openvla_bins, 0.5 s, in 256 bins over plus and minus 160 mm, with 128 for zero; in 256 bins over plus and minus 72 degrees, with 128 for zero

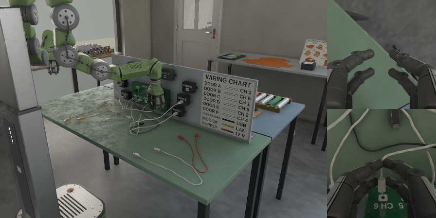R -44 -2 1569, 2 92 39, -76 -24 60, 0, tips 17 -3 146, 18 7 147, -18 12 146, -18 -11 145. L -796 -268 1949, 1 93 37, -6 -37 93, 24, tips 19 20 147, 18 -20 147, -18 -20 147, -18 21 147. Base. Camera 665, 0 -93 -37

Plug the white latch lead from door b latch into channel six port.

131 128 134 128 128 128 0 128 128 128 128 128 128 128 128 128 128 128 128 128 128 128 128 128 128 49 128 128 128 128 128 128 128 128 128 128 128 128 128 128 128
